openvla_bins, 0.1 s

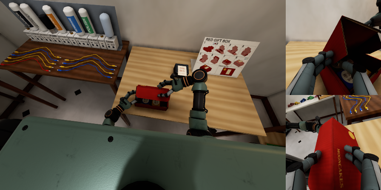R 113 -29 627, -80 28 53, 14 -77 63, 59, tips 0 -39 146, 12 35 147, -12 39 147. L -49 -12 714, 67 -66 35, 74 55 -38, 3, tips 0 10 146, 12 -8 146, -12 -11 149. Base. Camera 738, 0 -46 -89

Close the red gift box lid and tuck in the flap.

128 129 129 138 130 128 115 128 127 128 128 130 128 128 130 128 128 128 128 128 128 128 0 128 128 128 128 128 128 128 128 128 128 128 128
